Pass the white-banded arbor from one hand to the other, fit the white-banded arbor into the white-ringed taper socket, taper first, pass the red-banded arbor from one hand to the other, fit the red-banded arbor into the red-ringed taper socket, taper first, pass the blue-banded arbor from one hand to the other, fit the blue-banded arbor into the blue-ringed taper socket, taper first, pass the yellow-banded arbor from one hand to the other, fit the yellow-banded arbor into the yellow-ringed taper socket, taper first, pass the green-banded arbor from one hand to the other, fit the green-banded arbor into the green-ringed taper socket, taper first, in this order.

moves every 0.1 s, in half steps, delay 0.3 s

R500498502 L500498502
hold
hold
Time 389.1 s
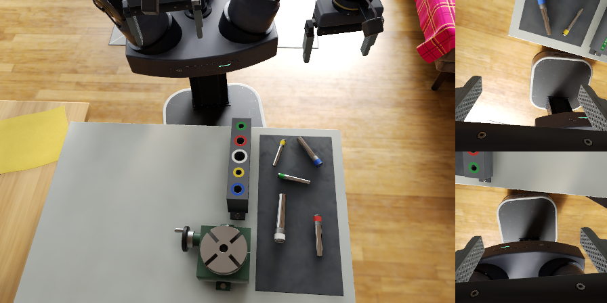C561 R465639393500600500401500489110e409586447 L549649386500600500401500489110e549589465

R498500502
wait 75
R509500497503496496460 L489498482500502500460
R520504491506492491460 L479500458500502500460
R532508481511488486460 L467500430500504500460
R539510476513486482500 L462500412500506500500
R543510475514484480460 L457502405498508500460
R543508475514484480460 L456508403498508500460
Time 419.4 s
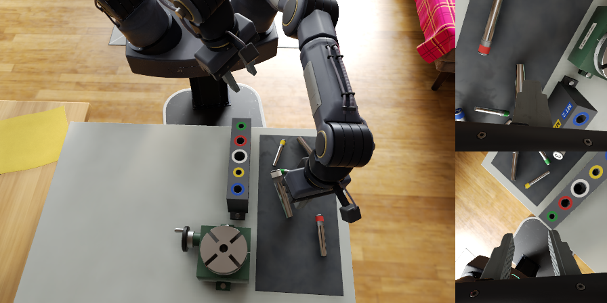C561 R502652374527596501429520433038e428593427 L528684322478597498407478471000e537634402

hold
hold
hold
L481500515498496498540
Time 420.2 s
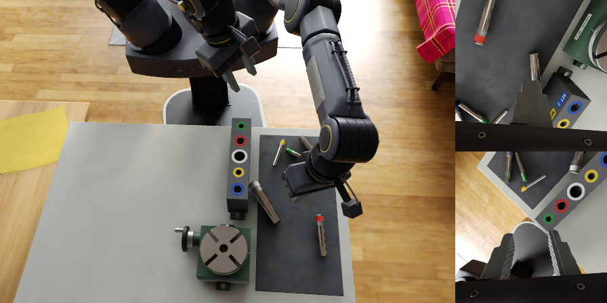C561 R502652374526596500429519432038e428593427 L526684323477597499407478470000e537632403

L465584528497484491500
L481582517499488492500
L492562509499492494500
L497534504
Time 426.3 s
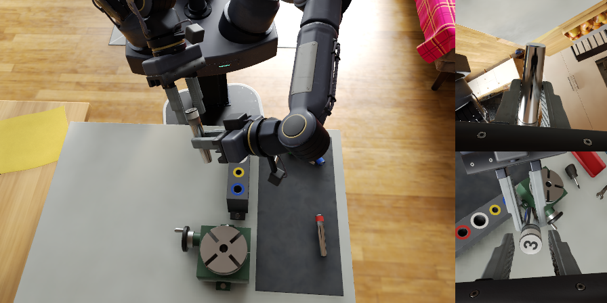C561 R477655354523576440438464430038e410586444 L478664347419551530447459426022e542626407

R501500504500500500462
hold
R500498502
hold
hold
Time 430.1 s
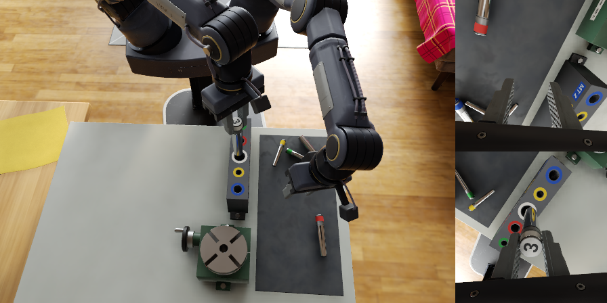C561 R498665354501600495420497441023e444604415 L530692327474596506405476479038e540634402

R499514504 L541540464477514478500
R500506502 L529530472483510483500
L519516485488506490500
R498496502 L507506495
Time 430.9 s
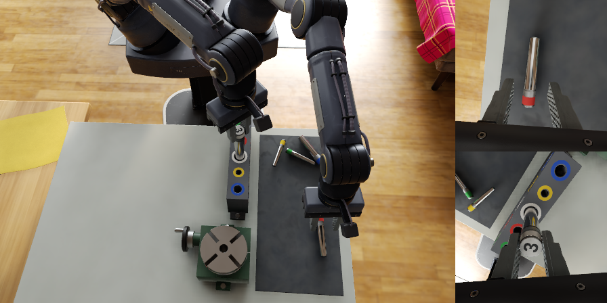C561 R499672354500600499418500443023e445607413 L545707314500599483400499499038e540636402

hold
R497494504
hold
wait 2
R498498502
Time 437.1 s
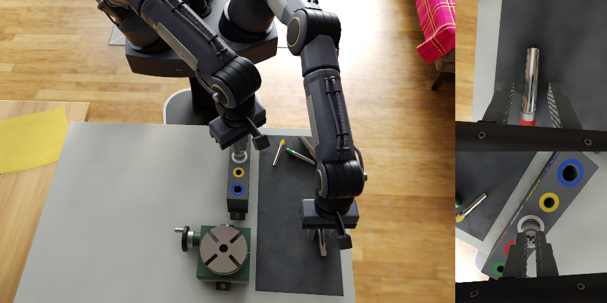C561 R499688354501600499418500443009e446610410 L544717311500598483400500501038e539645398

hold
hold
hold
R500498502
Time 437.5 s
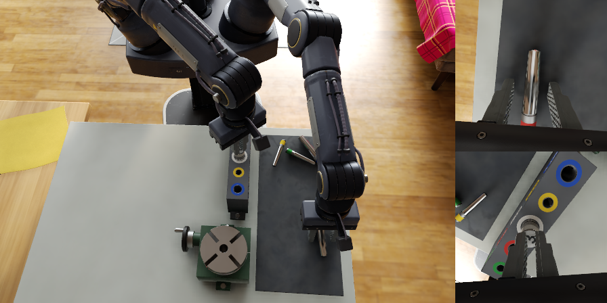C561 R499687354500600500418500443009e446610410 L545717311500598483400500501038e539645398

R500500502
R500510502
R497518504
R495518503
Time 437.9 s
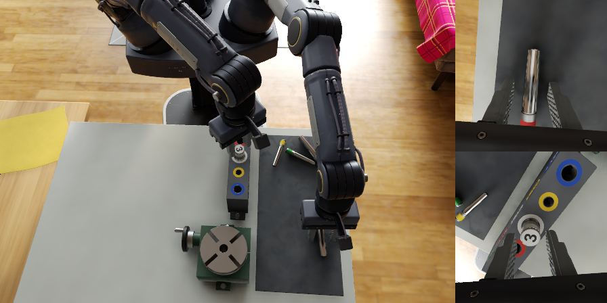C561 R499686354500600499418500443033e446609410 L544717311500598483400500501038e539644398

R498512502
hold
hold
R498498502500500500486
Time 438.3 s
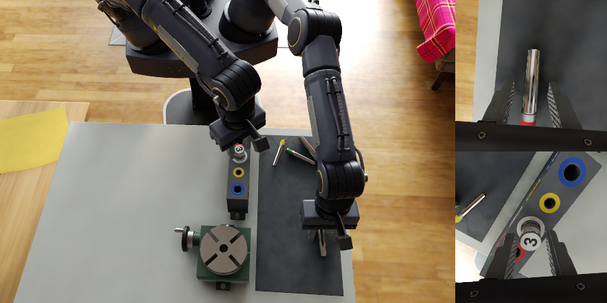C561 R499690354500600500418500443033e446610410 L544717311500598483400500501038e539644398

hold
hold
hold
R498500502
hold
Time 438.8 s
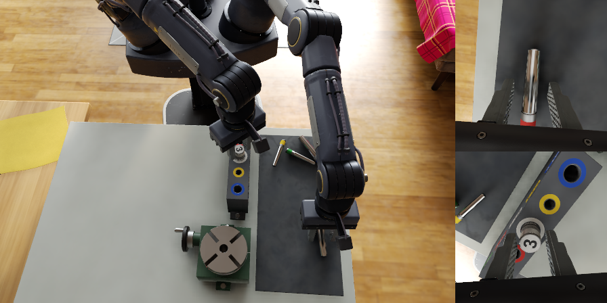C561 R499690354500600500418500443025e446610409 L544717311500598483400500501038e539644398

R498500502500500500494
R498496502
R498494502
hold
hold
hold
R498498502
hold
hold
hold
R498498502500500500510 L497498504500500500462
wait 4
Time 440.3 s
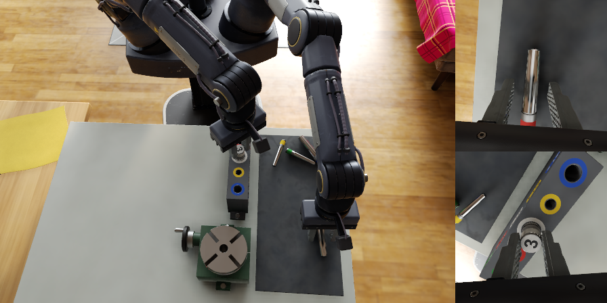C561 R499690354500600500418500443023e446610409 L544717311500598483400500501038e539644398

hold
hold
hold
hold
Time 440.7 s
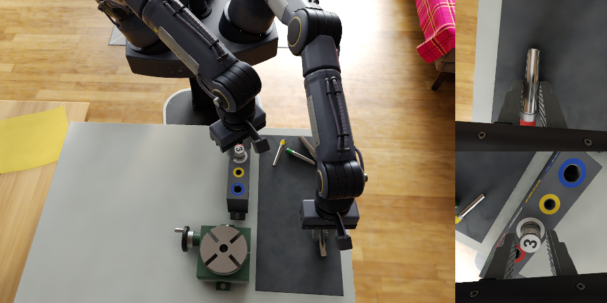C561 R499690354500600500418500443033e446610409 L544717311500598483400500501017e539644398

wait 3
R500500502
hold
hold
R497500504
hold
R498498502
R498486502 L500488502
R498472502 L499472504
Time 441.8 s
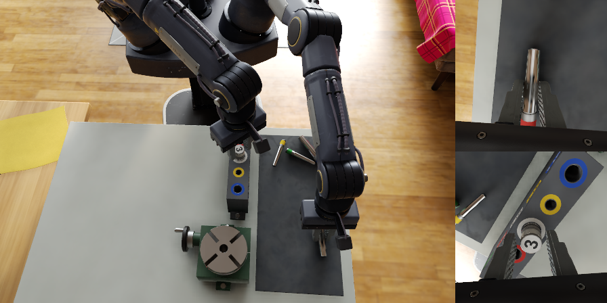C561 R499690354500600500418500443033e446610409 L544717311500598483400500501017e539644398

R497456506496500497500 L494448509502496502500
R496448511494500497500 L487428516507492505500
R490450523489498492500 L477416529512486510500
R484454534482498487500 L471414540518482513500
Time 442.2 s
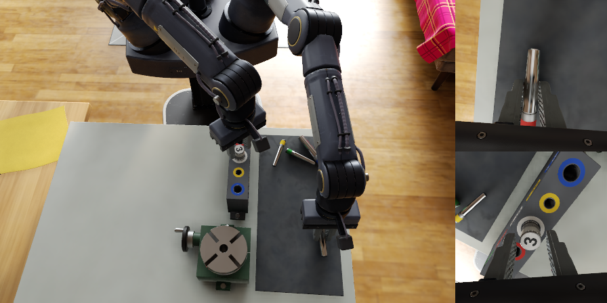C561 R499688354500600500418500443033e446610410 L545715311500599483400500501017e539643399

R480458545478498484500 L465412549522478516500
R482458548476498484500 L458416554523476518500
R482460546476498484500 L455422559523476520500
R480460547476498484500 L452428565521476518500
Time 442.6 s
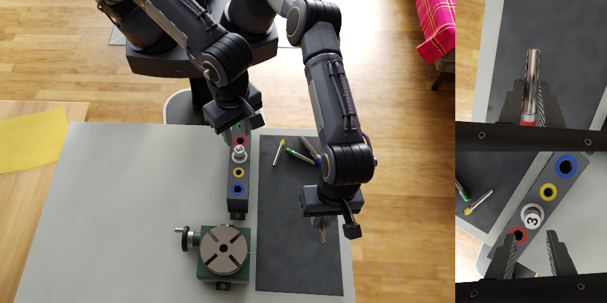C561 R497678358506599492418500442033e439601417 L541699316495599491401494492017e537639400

R479458549476498484500 L447436572523476518500
R481456550474498483500 L440444577523476518500
R482458548476498484500 L440458579523476520500
R482460548477498482500 L437466583523476520500
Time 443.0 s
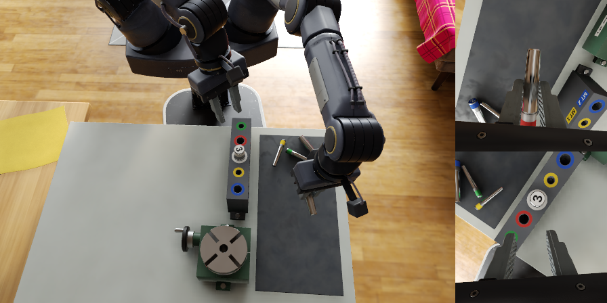C561 R494670367518595475419500441033e426590431 L532683327482598504405484473017e537632403

R482462548476498484500 L435478586523476520500
R484466546476498484500 L435486584523478518500
R490478535482498487500 L435492584523478518500
R497490520489498492500 L433494584521476518500
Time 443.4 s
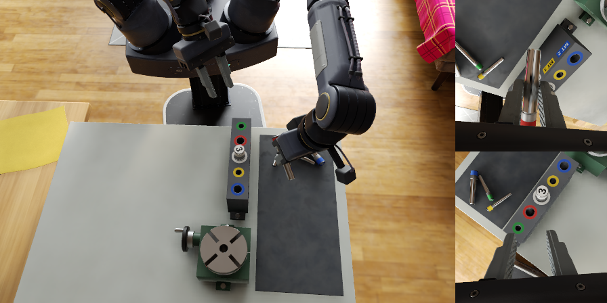C561 R490661377530586459420499440033e413585446 L520674343468593516414478454017e541617412

R501498506494500497500 L435494584521476520500
L438494581521476520500
R500500502 L446496568520480516500
L459496552516486511500
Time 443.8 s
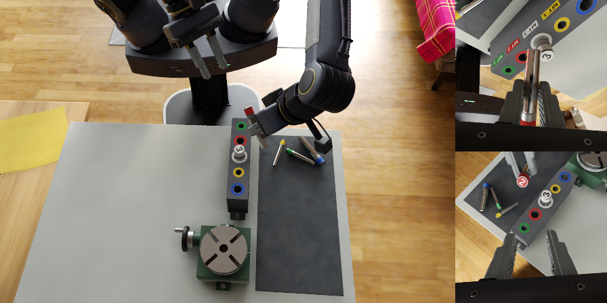C561 R488657384538577449421499439033e404585455 L506672360453585523426476437017e544607423

L477496530509492508500
R500498502 L492498513
hold
hold
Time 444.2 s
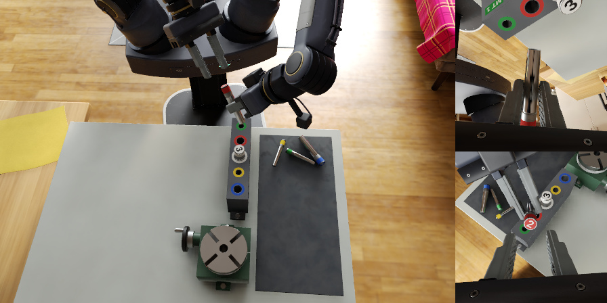C561 R488657384538577448420498439033e404585455 L495672374441576527438478424017e546602431

hold
hold
R503506496
R506516491
R511528484
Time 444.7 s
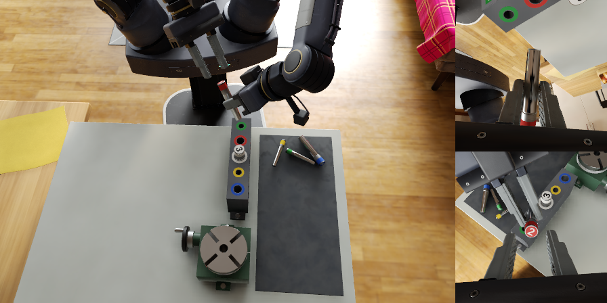C561 R488657384538577448420498439033e404585455 L494672375439575527440478423017e547601432

R515532482
R513530484
R508522487
hold
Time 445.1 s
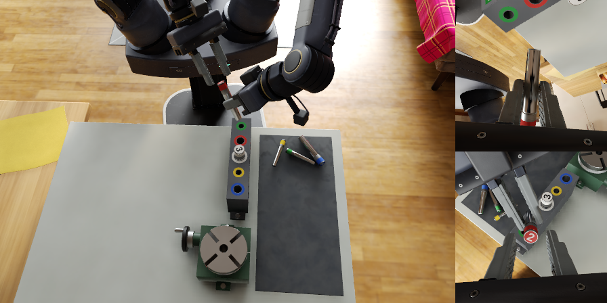C561 R490661382538577448420498439033e407585453 L494672375439575527440478423017e547601432

R502502500
hold
R500498502498500498466
hold
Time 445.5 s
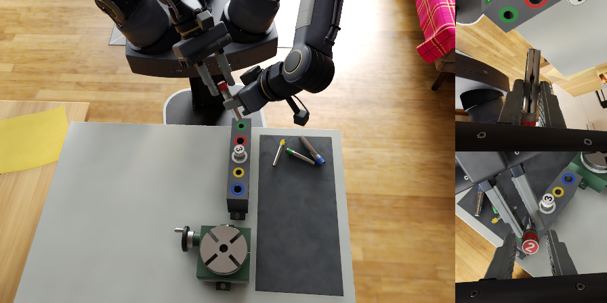C561 R491665379538577448420498439033e411585449 L494672375439575527440478423017e547601432

R497498504500500500500
hold
R500498502
hold
hold
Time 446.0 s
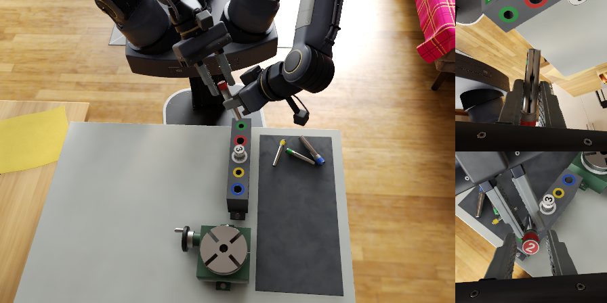C561 R491665379538576448420499439031e411585449 L494672375439575527440478423017e547601432

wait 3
L497498504500500500519
hold
hold
L500498502
hold
hold
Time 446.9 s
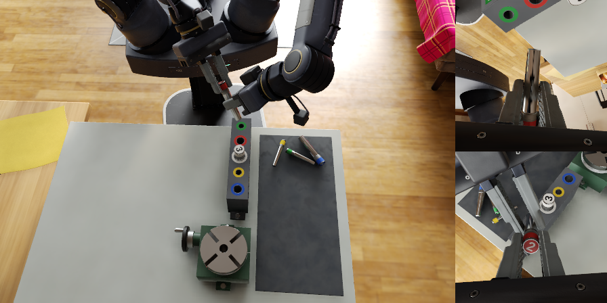C561 R491665379538577448420499439017e411585449 L494672375439575527440478423017e547601432

R500498502
hold
L504492501
L513482496
R500498500502500502500 L530472493498500498503
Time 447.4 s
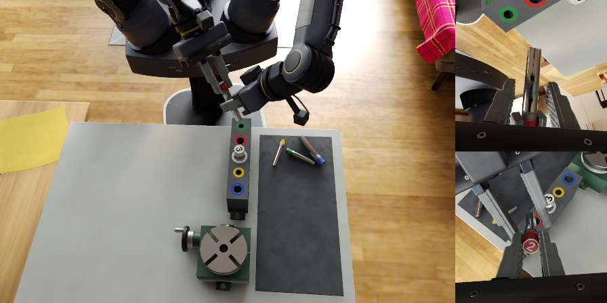C561 R492665379538577448420499439017e411585449 L494672375439575527440478423036e547601432

R503498494505500505500 L546466492497502495500
R508498487512500510500 L564474493494506489500
R512500478522500516500 L578494497489510482500
R515500474527500519500 L585514502486512477500
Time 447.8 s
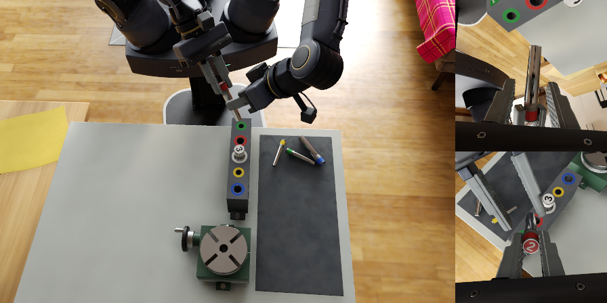C561 R492665379537578449420498439017e412585449 L499668374440575526439478423036e547601432

R515500472529500519500 L586530505484512475500
R515500474527500519500 L580542506484512475500
R515502474527500521500 L574552505484512475500
R517504474527498521500 L567562501484512473500
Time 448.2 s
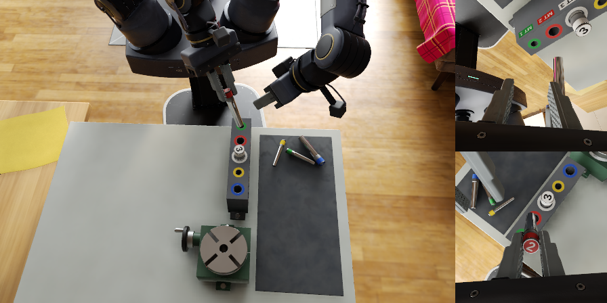C561 R494665374527589463421499439017e418586441 L515668373452585523432481430039e549600435

R515508474527500521500 L557568500484512475500
R510514479527500519500 L546574502484514475500
R506522487527500519500 L540580501482514473500
R503528492520500516500 L533582499482512473500
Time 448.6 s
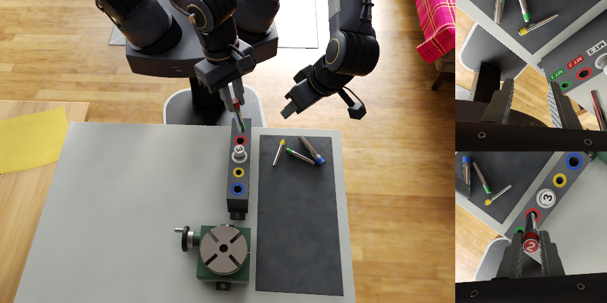C561 R498666368513598482421500439017e429592429 L530680373470594516423486438039e550599438

R500532498511500508500 L531580499484512475500
R498528502504500503500 L526572500486512477500
R498520502 L518556501489508482500
R498510502 L510536500492506488500
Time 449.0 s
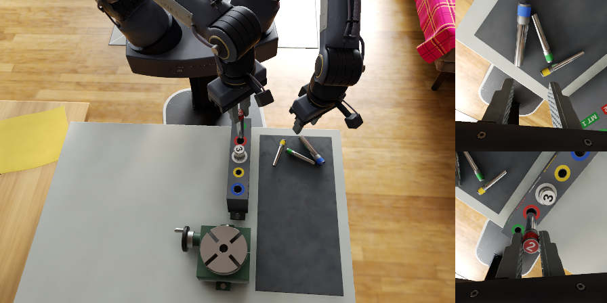C561 R500672365501600499421500439017e441601418 L539697373489599507416494447039e550599437

R498504502
L500502502498500498500
hold
hold
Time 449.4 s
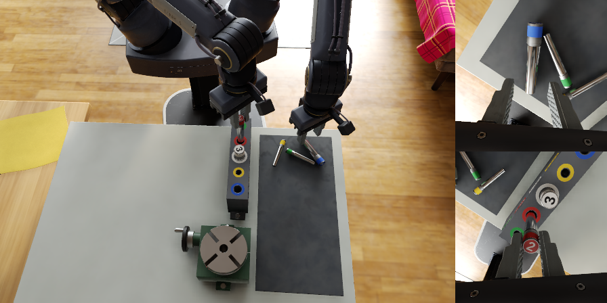C561 R499676365500600500421500439017e442602416 L543708372500600500412500452039e548600434

hold
R498500502
R498502502500500502500
R498506502
R500508502
R498510502
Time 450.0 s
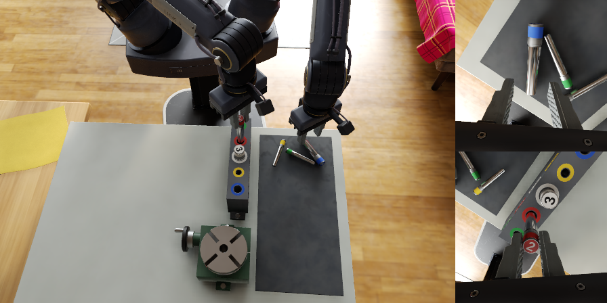C561 R499676365500600500421500439017e442602416 L543708373500600500412500452039e548600434

R498506502
hold
hold
R497510504 L500508500500500500493
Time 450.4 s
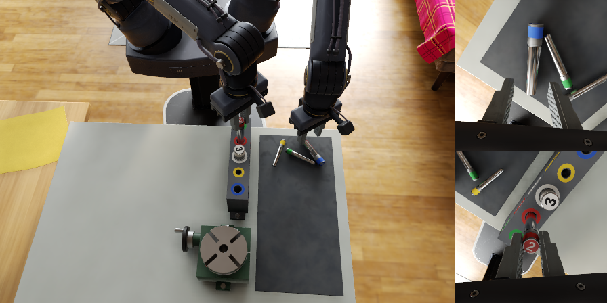C561 R499678365499600500421499439017e442603416 L543708373500600500412500452039e548600434

R497524504 L500518498500498500500
R498540502 L501528496
R498548502 L501530496500498500500
R498550502 L500532498
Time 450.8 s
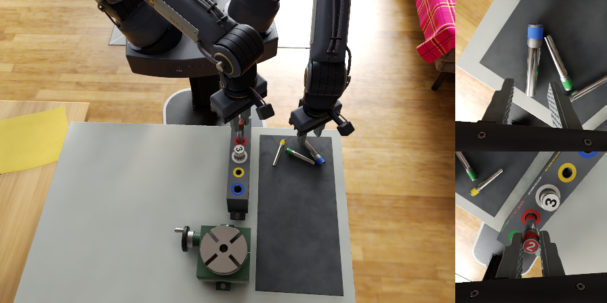C561 R499680365499600500421499439017e442603416 L543709372500600500412500452039e548600434

R498542502 L500526500
R498526502 L497518504
R498514502500500500510 L498508502
L498502502
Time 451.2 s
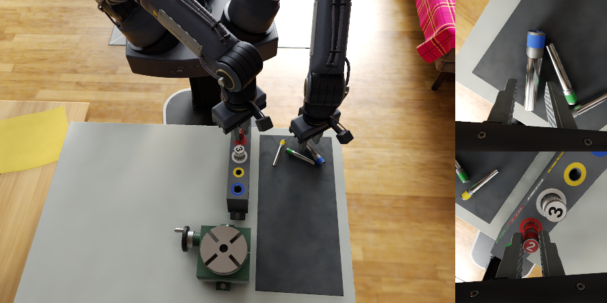C561 R499690365499600500421500439017e444605414 L543715371500600500413500451032e548603429

hold
hold
hold
R499486504
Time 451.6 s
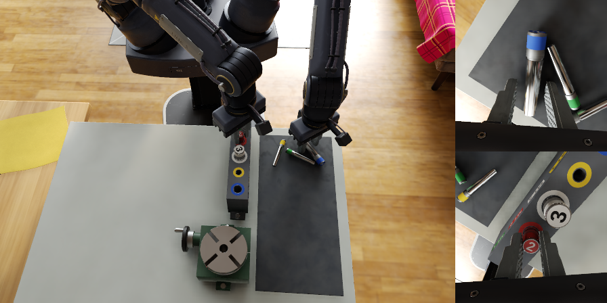C561 R499693365499600500421500439025e444606413 L543718371500600500413500451032e548604428

R500474502
R498468502
R498470502
R498480502
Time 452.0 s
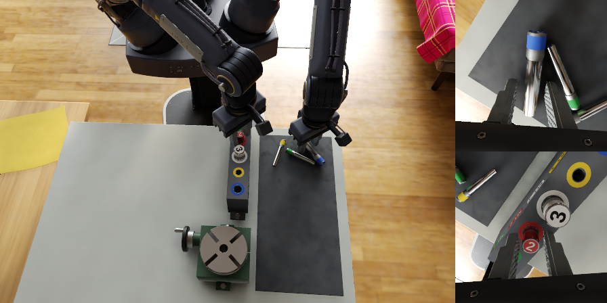C561 R499692365499600500421500439027e444606413 L543718371500600500413500451032e548604428

hold
hold
R498500502500500498481
hold
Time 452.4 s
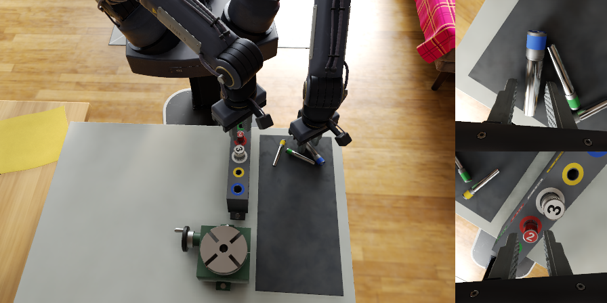C561 R499687365499600500421500439027e443605414 L543718371500600500413500451032e548604428

R497498504500500500500
R499498504
hold
hold
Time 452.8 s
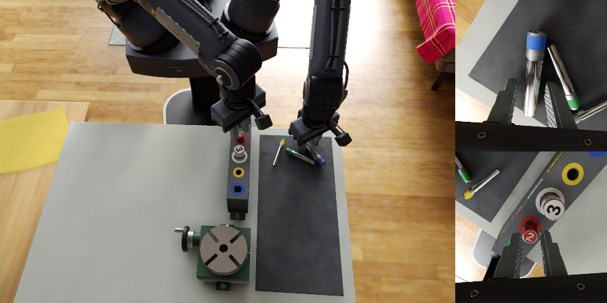C561 R499687365500600500421500439013e443605414 L543718371500600500413500451032e548604428

R498500502
R498510502
R498520502
R498524502
R498530502
